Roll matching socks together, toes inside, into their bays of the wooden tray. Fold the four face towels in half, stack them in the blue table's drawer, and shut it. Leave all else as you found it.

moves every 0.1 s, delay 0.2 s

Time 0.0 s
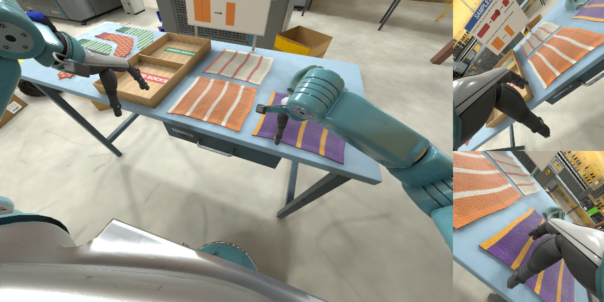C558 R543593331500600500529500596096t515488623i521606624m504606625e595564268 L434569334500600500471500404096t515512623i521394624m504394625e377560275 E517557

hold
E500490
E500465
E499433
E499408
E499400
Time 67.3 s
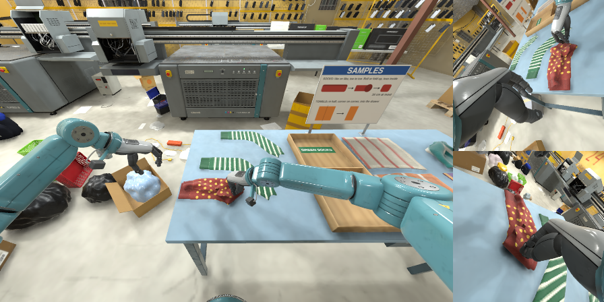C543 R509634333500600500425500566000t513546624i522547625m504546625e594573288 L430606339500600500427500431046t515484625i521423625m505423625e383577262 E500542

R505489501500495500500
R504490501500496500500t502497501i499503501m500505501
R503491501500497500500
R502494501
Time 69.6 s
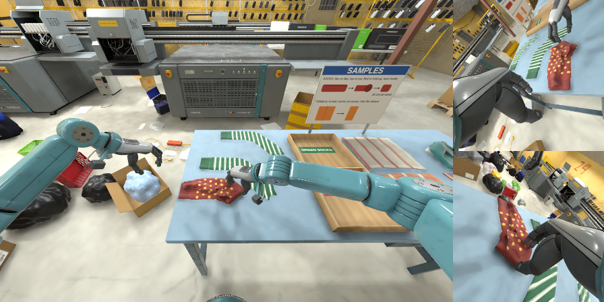C543 R510628333492599507427490568048t514515624i522578626m504578625e598573286 L430606339500600500427500431046t515484625i521423625m505423625e383577262 E500542

R495506499t501501500i499499500m500499500
R497508500
R498509500t500501500
R499509500
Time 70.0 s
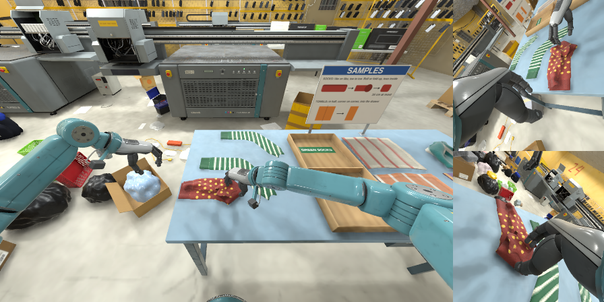C543 R508630333490599510429486569048t515515624i521578626m504578625e597576285 L430606339500600500427500431046t515484625i521423625m505423625e383577262 E500542

R499509500e498502500
R500509500500501500500e498501500
R500508500
R500508500
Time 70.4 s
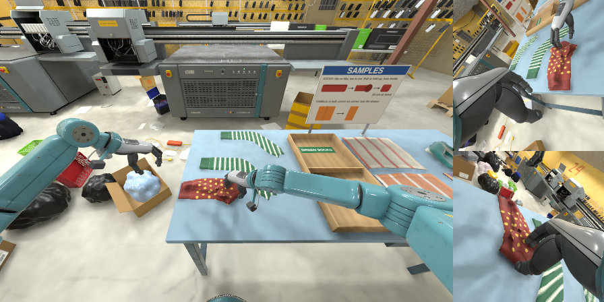C543 R507634333490599510429486569047t515516624i521578626m504578625e596578285 L430606339500600500427500431046t515484625i521423625m505423625e383577262 E500542

R500508500
R500508500
R500506500
R500504500
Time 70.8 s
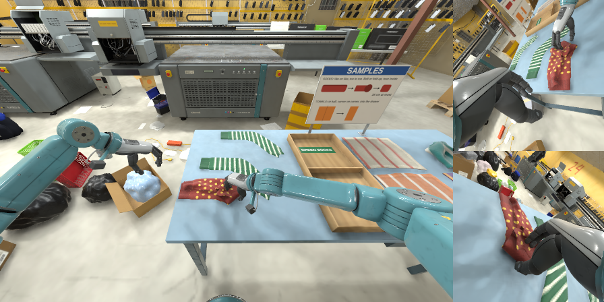C543 R507638333491599510429487570047t515516624i521578626m504578625e595579284 L430606339500600500427500431046t515484625i521423625m505423625e383578262 E500542

hold
Ri501500499
hold
Rm501501500
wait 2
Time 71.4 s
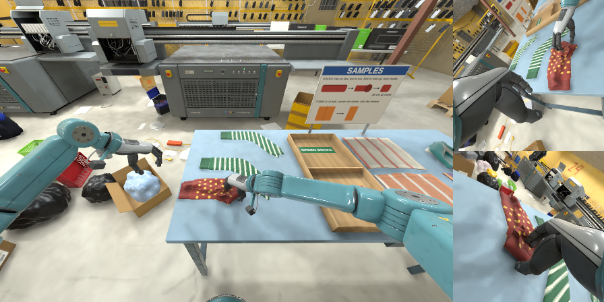C543 R507639334490599510429486570047t515516624i522578625m504578625e595580284 L430606339500600500427500431046t515484625i521423625m505423625e383578262 E500542

R500502500
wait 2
R500502500i499499500
Ri499499501
Rm499500501
hold
R500502500
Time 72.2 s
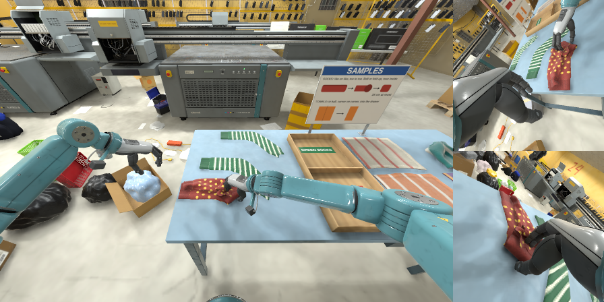C543 R507639334490599510429486570047t515516624i521578626m504578625e595581284 L430606339500600500427500431046t515484625i521423625m505423625e383578262 E500542

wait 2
R500502500
Rt500504500i500495500m500496500
R499502501500500501500t500505500i500494500m500495500
R498502502i500494500m500495500
R498503502501500501500t500504500i500493500m500495500
R499502502501500501500t500504500i500493499m501495500
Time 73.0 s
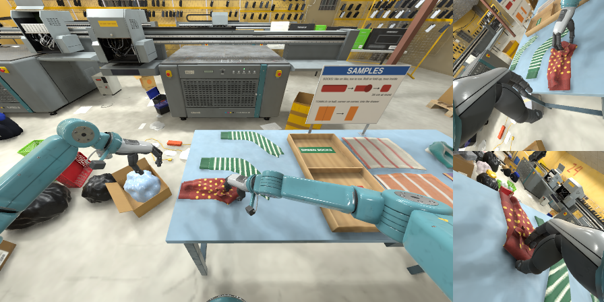C543 R507639334489599510430485569040t515519624i521574626m504575625e595581284 L430606339500600500427500431046t515484625i521423625m505423625e383578262 E500542

R499502502501500501500i500493499m500495500
R498503502502500502500t500504500i500493499m500495500
R498503501502500502500t500504500m500495500
R499503501502500502500t500504500i500495500m500495500
